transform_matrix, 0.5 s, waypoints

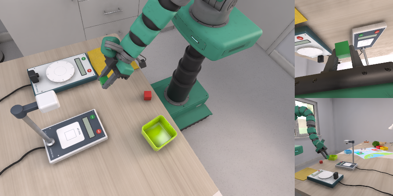R 580 106 117, 65 2 -76, -3 100 0, 29. Camera 691 509 685, -33 -41 -85, -87 48 11
matrix: -0.762 -0.028 0.647 0.580 -0.023 1.000 0.017 0.106 -0.647 -0.002 -0.762 0.117; gripper: 0.029

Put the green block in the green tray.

matrix: -0.760 -0.107 0.641 0.482 -0.081 0.994 0.070 0.273 -0.644 0.001 -0.765 0.116; gripper: 0.019
